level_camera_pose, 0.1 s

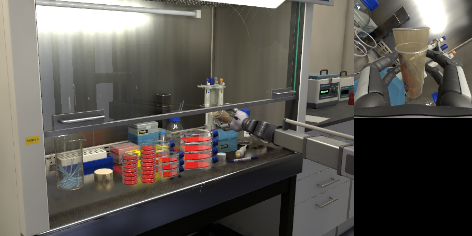R 206 319 1718, -65 -14 75, 47 -85 25, 48, tips 18 -33 146, 18 31 146, -18 30 146, -18 -32 146. Camera 1296, 0 19 98, 100 -1 0
R552580680435486575547415525048t500500500i500500500m500500500r500500500

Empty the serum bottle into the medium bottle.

R551580680435487575546415525033t500515496i500478494m500478494r500523494
